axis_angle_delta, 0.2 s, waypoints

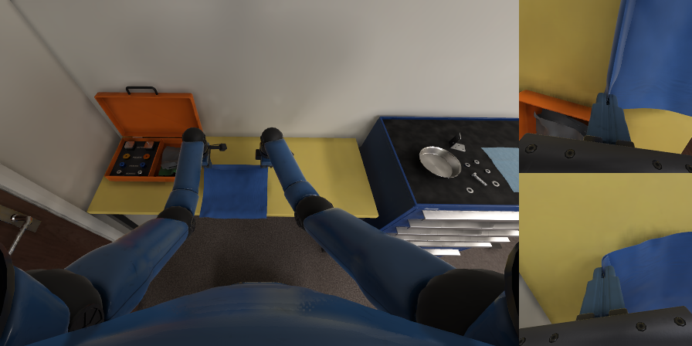R 647 -20 99, 17 10 -98, -99 0 -17, 3. L 647 228 99, 17 0 -98, -98 0 -17, 2. Base. Head 0 57. Camera 100 0 887, 54 0 -84, 0 -100 0

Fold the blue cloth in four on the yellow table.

right position: 1.8 0.0 0.0; rotation: 0.00 -1.00 0.00 2.0; gripper: 0.6
left position: 1.7 0.0 -0.1; rotation: 0.00 -1.00 0.00 1.5; gripper: 0.0
